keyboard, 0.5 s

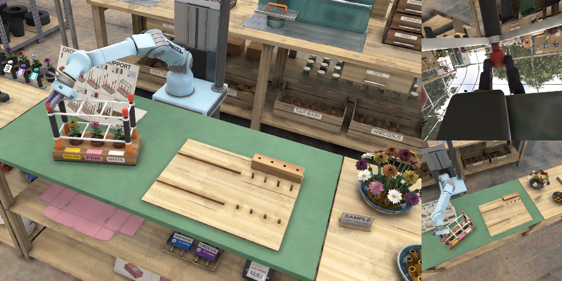R -555 805 1182, -51 53 -68, 80 -1 -60, 20. Base. Camera 1064, 3 63 78, 100 -5 0

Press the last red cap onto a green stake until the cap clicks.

> d1 r7 w1 z10
